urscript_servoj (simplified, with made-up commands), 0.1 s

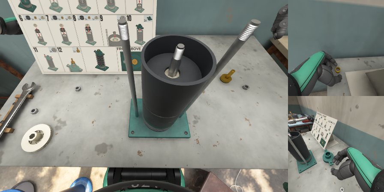R joints 37 67 18 111 117 -98 12, 403 -292 196, -30 45 -84, 82 57 0, 16, tips 16 31 124, 24 62 126, 6 63 125, -10 40 66, -21 39 60. L joints 74 65 -51 64 109 -54 8, 665 420 25, 10 -63 -77, -98 -18 1, 20, tips 15 -23 124, 15 -71 126, 7 -43 74, -10 -40 66, -21 -39 60. Torso joints 147. Base. Head 0 45. Camera 187 0 326, 50 0 -86, 0 -100 0
right: servoj([0.6379, 1.1721, 0.3084, 1.9375, 2.0390, -1.7151, 0.2083])
right: rq_move(212)
right: set_thumb([0.016, 0.031, 0.124])
right: set_index([0.024, 0.062, 0.126])
right: set_middle([0.006, 0.063, 0.125])
right: set_ring([-0.010, 0.040, 0.066])
right: set_little([-0.021, 0.039, 0.060])
left: servoj([1.2885, 1.1357, -0.8945, 1.1242, 1.9079, -0.9355, 0.1366])
left: rq_move(203)
left: set_thumb([0.015, -0.023, 0.124])
left: set_index([0.015, -0.071, 0.126])
left: set_middle([0.007, -0.043, 0.074])
left: set_ring([-0.010, -0.040, 0.066])
left: set_little([-0.021, -0.039, 0.060])
set_torso([0.147])
set_base([0.000, 0.000, 0.0000])
set_head([0.0016, 0.7858])

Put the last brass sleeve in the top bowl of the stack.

right: rq_move(213)
right: set_thumb([0.015, 0.032, 0.124])
right: set_index([0.024, 0.063, 0.125])
left: servoj([1.2840, 1.1230, -0.8923, 1.1092, 1.9102, -0.9320, 0.1198])
left: rq_move(204)
left: set_thumb([0.015, -0.022, 0.125])
left: set_index([0.014, -0.071, 0.126])
left: set_middle([0.007, -0.044, 0.074])
left: set_ring([-0.010, -0.041, 0.066])
set_base([0.000, 0.000, -0.0001])
set_head([0.0007, 0.7843])
